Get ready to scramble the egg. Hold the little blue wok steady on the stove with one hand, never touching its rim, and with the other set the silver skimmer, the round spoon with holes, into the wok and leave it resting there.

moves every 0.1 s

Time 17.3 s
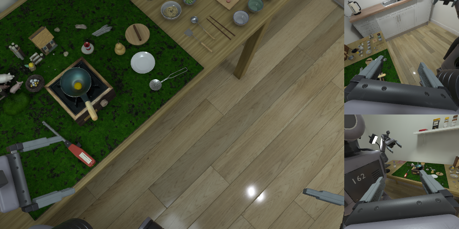C572 R563675252405510530529491595094e604723187 L451671276577551537522533408094e378704232

hold
L499504503499499500500e501504504
L496511508499498500500e503513508
L493520515498497500500e506522511
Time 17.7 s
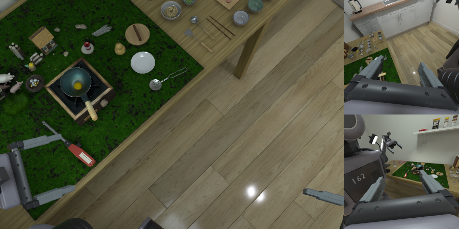C572 R563675252405510530529491595094e604723187 L450674279577552538524532408094e379707233

L491528522497496500500e509528512
L488534527496495501500e512532512
L486537530495493501494e513530505
L485537533494492500500e511521494
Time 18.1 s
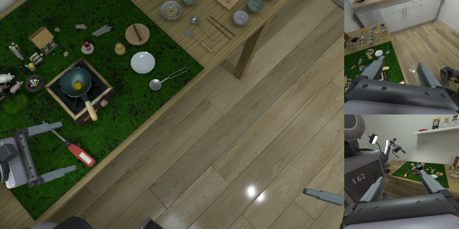C572 R563675252405510530529491595094e604723187 L445689292573555541532526409088e384720238

L483537534495493501492e507512489
L481535536495493501500e504506491
L480533537495492501489e502502496
L479531538495491501500e500499501
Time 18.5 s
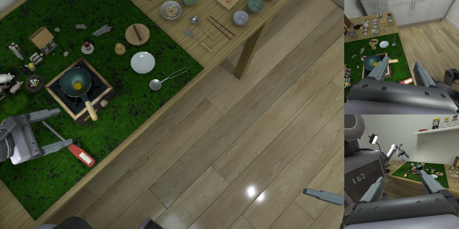C572 R563675252405510530530491595094e604723187 L437704308568558544541519411069e386724235

L478529540494491501485e497496506
L477527541494492501500e495493512
L476524541495492501485e495492515
L474523542495491501500e495491518
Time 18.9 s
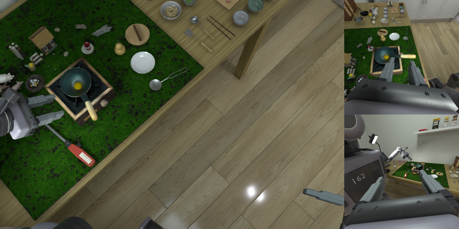C572 R563675252405510530530491595094e604723187 L428715326563563546551511415039e385722239

L474522543495491501485e496489521
L474521543495491501500e497489524
L474521543495491501487e498488526
L475520540495492501500e498487526
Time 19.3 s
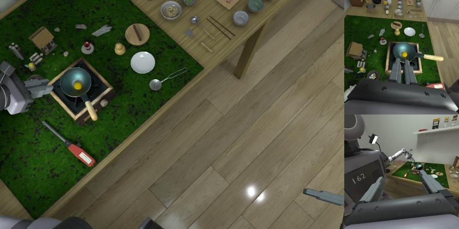C572 R563675252405510530530491595094e604723187 L419723342558566548560505420011e384717250

L477518537495493501496e500488525
L481515532496493501500e501489523
L484512527497494501495e502491520
L487509520498496501500
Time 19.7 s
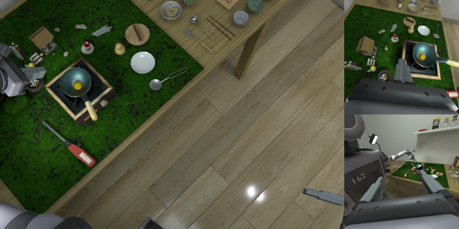C572 R563675252405510530530491595094e604723187 L410730358552570548568500426000e384713260

L492505512499497500500
L496503507
L498501504
L499500502
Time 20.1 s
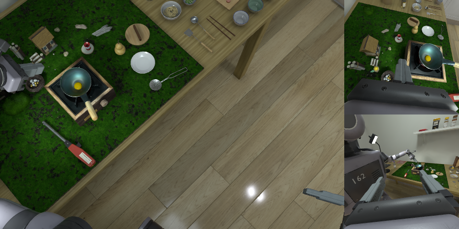C572 R563675252405510530529491595094e604723187 L409731361551570549569500428000e385711263

hold
hold
L506505505
L512510510
L518513515
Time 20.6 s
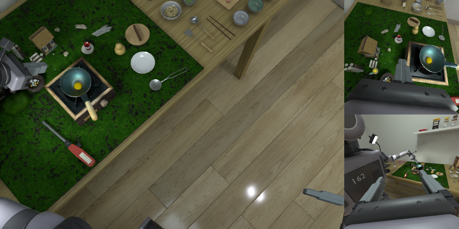C572 R563675252405510530529491595094e604723187 L411733363551570549569500428000e385711265

L521516517
L517519514500499501500
L511520508e504503506
L507518503500500500500
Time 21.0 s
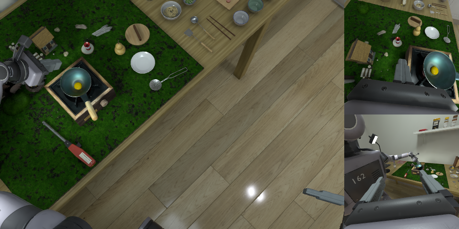C572 R563675252405510530529491595094e604723187 L419741369550571549570500428000e387710269

L503515499
L502509497
L504504495
L506501494500499500500
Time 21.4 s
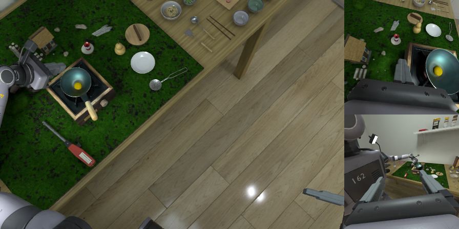C572 R563675252405510530529491595094e604723187 L420746368551571549569500428000e387711268

L507500492500498500500
L511500486500497500500
L515500481500496500500e495507481
L517499479500495500500e495506480
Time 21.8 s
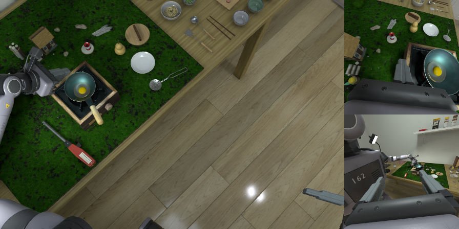C572 R563675252405510530529491595094e604723187 L424746362548571552573501432000e385713262

L517499479500495499500e496505481
L518498480500495499500e497504483
L519498481500495500500e497503485
L519498481500495500500e498502487
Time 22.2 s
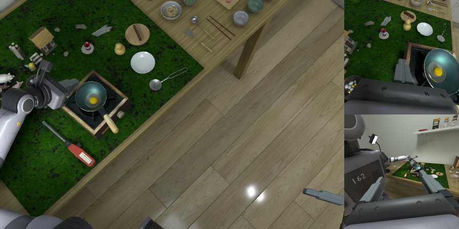C572 R563675252405510530529491595094e604723187 L432746354544571556578501438000e383714255

L519499481500495500500
L519499482500495499500
L518500484500496499500
L515499487500497500500
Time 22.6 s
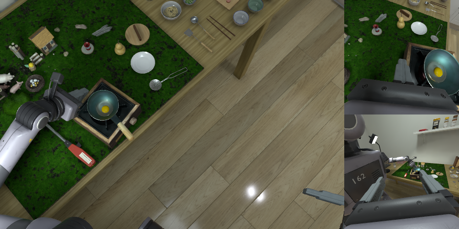C572 R563675252405510530529491595094e604723187 L440746346540570559582500443000e383715250

L510499491500497500500
L505500495
hold
L501499500
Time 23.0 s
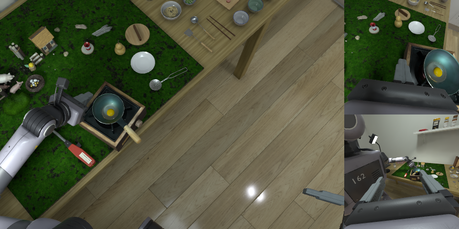C572 R563675252405510530529491595094e604723187 L442746343538570560584501446000e382715249

hold
hold
hold
hold
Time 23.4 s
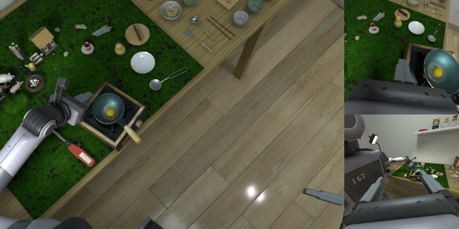C572 R563675252405510530529491595094e604723187 L442746343538571560584500446000e382715249

hold
hold
hold
hold
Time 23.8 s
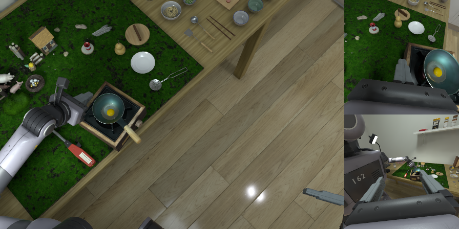C572 R563675252405510530529491595094e604723187 L442746343538571560584500446000e382715249

hold
hold
hold
hold
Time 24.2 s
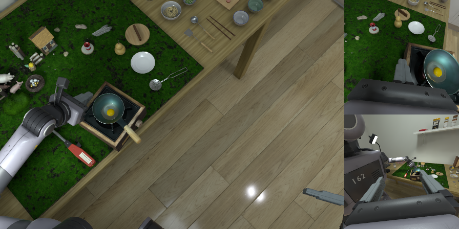C572 R563675252405510530529491595094e604723187 L442746343538571560584500446000e382715249

hold
hold
hold
hold
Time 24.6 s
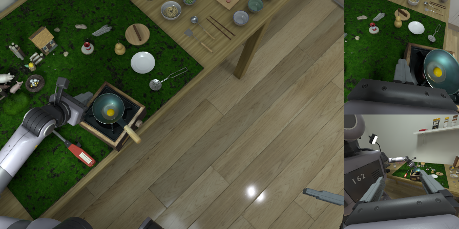C572 R563675252405510530529491595094e604723187 L442746343538571560584500446000e382715249

hold
hold
hold
hold
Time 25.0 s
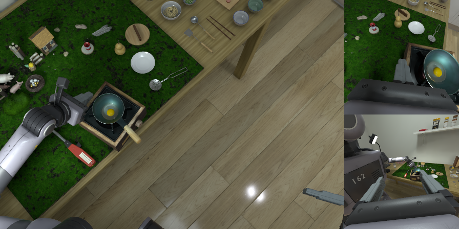C572 R563675252405510530529491595094e604723187 L442746343538571560584500446000e382715249

hold
hold
hold
hold
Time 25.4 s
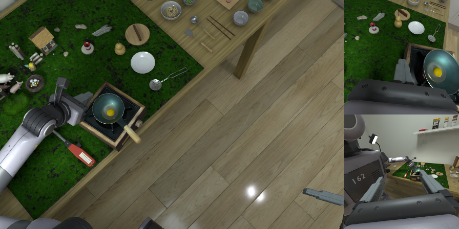C572 R563675252405510530529491595094e604723187 L442746343538571560584500446000e382715249

hold
hold
hold
hold
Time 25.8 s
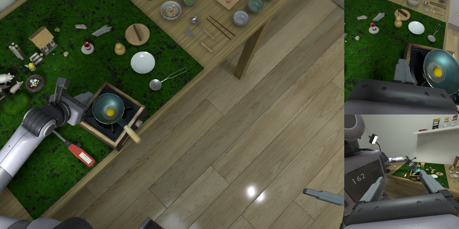C572 R563675252405510530529491595094e604723187 L442746343538571560584500446000e382715249

hold
hold
hold
hold
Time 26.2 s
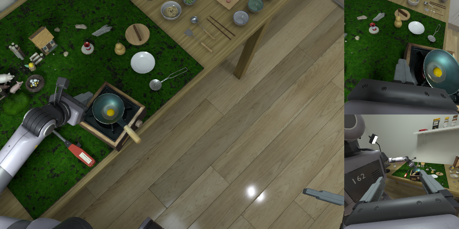C572 R563675252405510530529491595094e604723187 L442746343538571560584500446000e382715249

hold
hold
hold
hold
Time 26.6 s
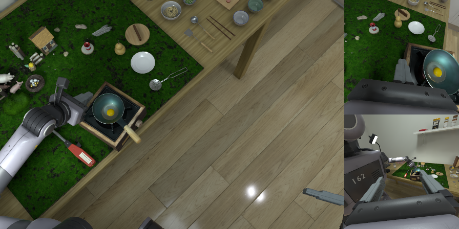C572 R563675252405510530529491595094e604723187 L442746343538571560584500446000e382715249

hold
hold
hold
hold
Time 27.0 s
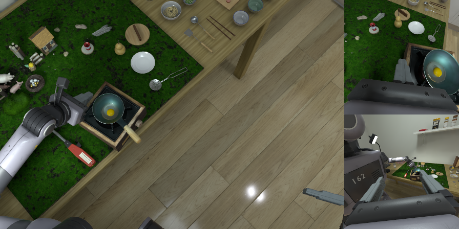C572 R563675252405510530529491595094e604723187 L442746343538571560584500446000e382715249

hold
hold
hold
hold
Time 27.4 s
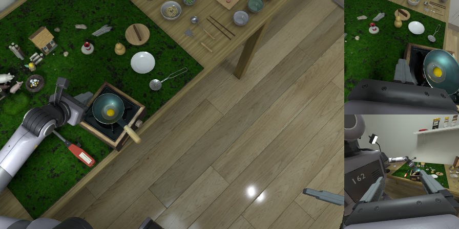C572 R563675252405510530529491595094e604723187 L442746343538571560584500446000e382715249

hold
hold
hold
hold
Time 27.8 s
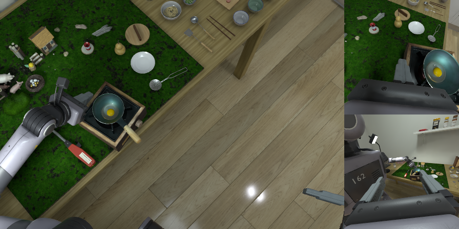C572 R563675252405510530529491595094e604723187 L442746343538571560584500446000e382715249

hold
hold
hold
hold
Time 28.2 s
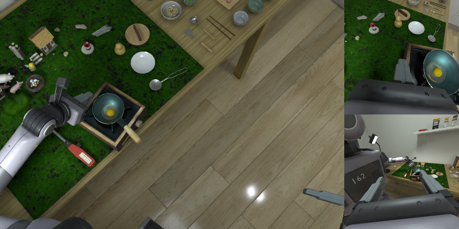C572 R563675252405510530529491595094e604723187 L442746343538571560584500446000e382715249

hold
hold
hold
hold
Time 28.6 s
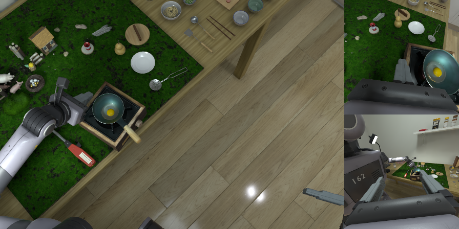C572 R563675252405510530529491595094e604723187 L442746343538571560584500446000e382715249

hold
hold
hold
hold
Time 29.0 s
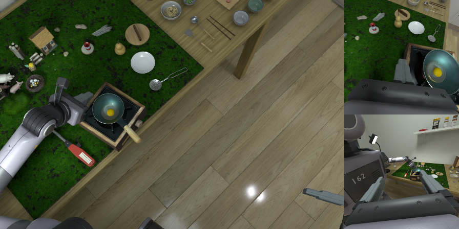C572 R563675252405510530529491595094e604723187 L442746343538571560584500446000e382715249

hold
hold
hold
hold
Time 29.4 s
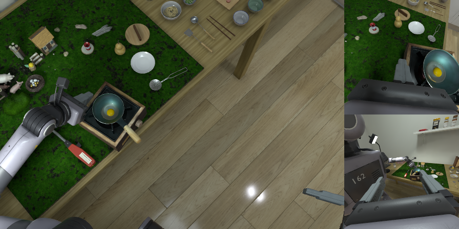C572 R563675252405510530529491595094e604723187 L442746343538571560584500446000e382715249

R493505504500502500500 L499494501e501502501
R485511508499504499500 L497487503e501500503
R476517513498505499500 L498480507499500500500e500496510
R469522517497507499500 L500476512e500493516
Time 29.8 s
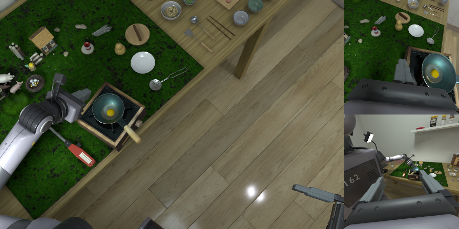C572 R556679255407511535534492594094e602726187 L442740345539571559584500445000e383714251

R464527520497508499500 L505473518e501490524
R461529522497509498500 L511471522500501500510
R460530523497510498500 L522479522500503501507
R461529523497510498500 L531489520500506501510
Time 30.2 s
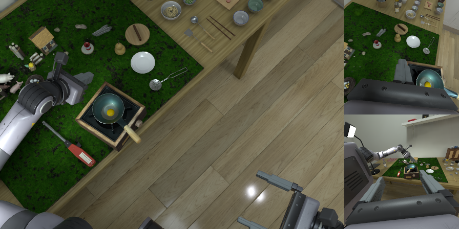C572 R540691265413515546546495589094e596733187 L447729353540571558583500444000e384708264

R461530522496510498500 L536501515499509501500
R461530522496510498500e481513507 L538510511499510501509
R460530522497510498500e477514509 L539514508499511501500
R461530522497510498500e476513510 L538513508499511501518e515471530
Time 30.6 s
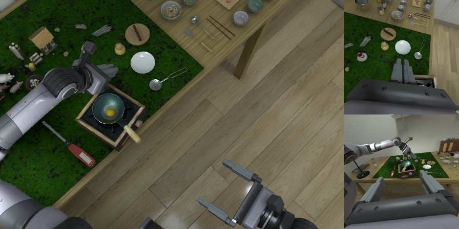C572 R522704274421520558558498581094e588739190 L464732358546573550573500432017e388698278

R461531523496510498500e473512511 L538513508499511502500e519468532
R462530523496510498493e469512512 L538515507499510502506
R461530524497509498500e465512512 L538514508499510501500
R462529526497508499474 L536513508499510501504
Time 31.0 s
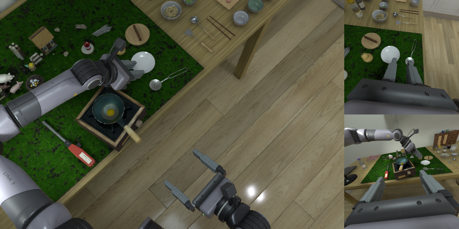C572 R505717284430524567569499572087e574744195 L482738361552575541561501421028e399686292

R467526527498505499500 L531510507499509501500e525491523
R470523527499503499485 L527509505499508501500e523496519
R476519524 L522508504499506501500
R481514520499501500495e488493513 L518506504500505500504
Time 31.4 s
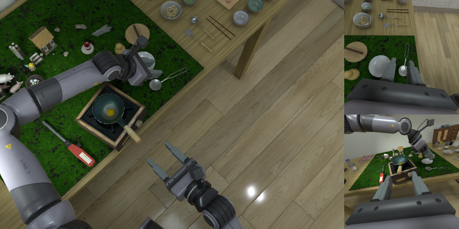C572 R491726295434526570573500569053e562744201 L495743364555577533551500414032e409683301

R488511515e497492512 L513504503500503500500
R493507510e501493509 L508503502500502500500
R497503505e503494505 L504501501
R499501502e505495504
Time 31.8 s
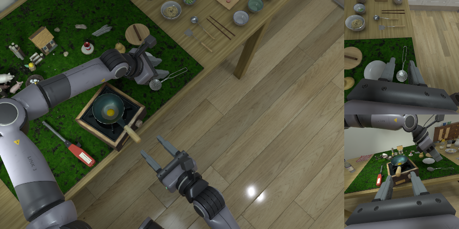C572 R487729300434526570573500568048e562741205 L499744364556577531548500412036e413683303

R500501501 L501500500
hold
R500500500
hold
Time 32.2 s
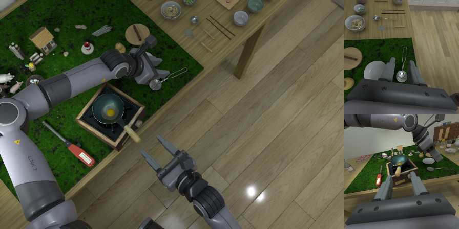C572 R487730300434526571573500568048e563741206 L499744364556576531548500412036e413683303

hold
hold
hold
hold
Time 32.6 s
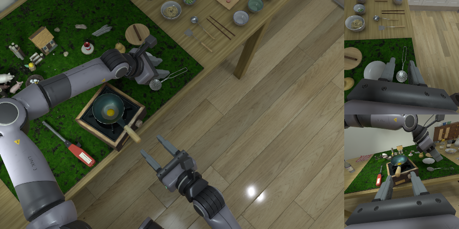C572 R487730300434526571573500568048e563741206 L499744364556576531548500412036e413683303

hold
hold
hold
hold
